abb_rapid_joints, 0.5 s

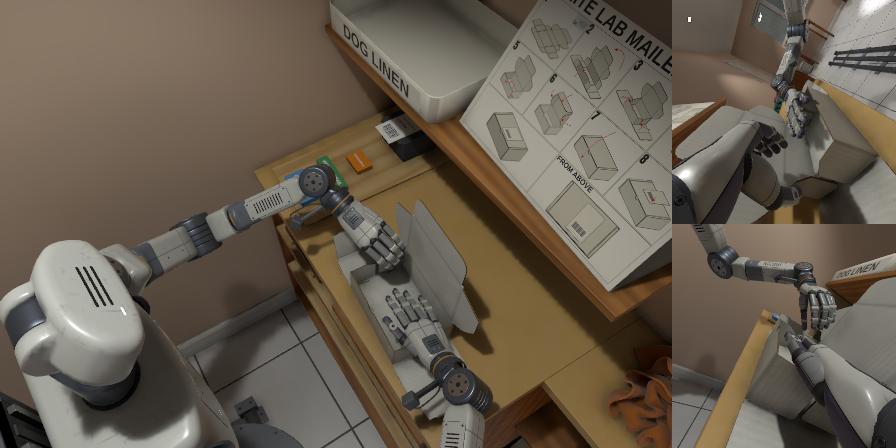R joints 38 43 -52 93 110 -47 -56, 517 -80 807, 0 48 -88, 29 84 45, 29, tips 54 105 74, 27 143 97, 4 153 102, -17 142 101, -40 123 85. L joints 41 29 -30 90 92 -69 -79, 589 75 900, 39 -41 -83, 22 91 -35, 58, tips 15 -10 124, 21 -84 126, 4 -84 125, -12 -84 122, -27 -86 109. Torso joints 639. Base. Camera 189 -404 1894, 30 50 -81, 79 -60 -8
T_ROB_R: MoveAbsJ [38.0,43.1,-51.8,93.0,109.6,-47.0,-55.8], vmax, fine, tool0;
T_ROB_R: g_MoveTo 28.6;
T_ROB_R: Set_thumb [53.6,104.7,73.6];
T_ROB_R: Set_index [26.7,143.1,97.2];
T_ROB_R: Set_middle [4.2,153.5,102.2];
T_ROB_R: Set_ring [-17.0,141.9,101.4];
T_ROB_R: Set_little [-39.8,122.6,85.2];
T_ROB_L: MoveAbsJ [40.7,28.9,-30.2,90.1,91.6,-68.9,-78.8], vmax, fine, tool0;
T_ROB_L: g_MoveTo 58.5;
T_ROB_L: Set_thumb [14.9,-10.3,124.4];
T_ROB_L: Set_index [21.3,-83.9,125.5];
T_ROB_L: Set_middle [4.0,-83.6,125.2];
T_ROB_L: Set_ring [-12.2,-83.9,121.9];
T_ROB_L: Set_little [-27.2,-85.5,108.9];
Set_torso [639.1];
Set_base [0.0,0.0,0.0];

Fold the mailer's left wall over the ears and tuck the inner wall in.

T_ROB_R: MoveAbsJ [36.3,42.2,-51.3,91.4,111.0,-46.9,-58.5], vmax, fine, tool0;
T_ROB_R: g_MoveTo 27.9;
T_ROB_R: Set_thumb [50.6,105.4,73.4];
T_ROB_R: Set_index [26.5,142.9,98.0];
T_ROB_R: Set_middle [4.3,152.9,102.7];
T_ROB_R: Set_ring [-17.3,145.0,97.3];
T_ROB_R: Set_little [-40.3,122.1,85.6];
T_ROB_L: MoveAbsJ [38.1,32.8,-22.0,86.6,101.9,-71.9,-83.4], vmax, fine, tool0;
T_ROB_L: g_MoveTo 75.3;
T_ROB_L: Set_thumb [14.8,-1.3,124.4];
T_ROB_L: Set_index [21.4,-91.8,125.5];
T_ROB_L: Set_middle [3.9,-92.1,125.2];
T_ROB_L: Set_ring [-12.2,-92.8,121.9];
T_ROB_L: Set_little [-27.7,-93.2,107.7];
Set_torso [638.3];
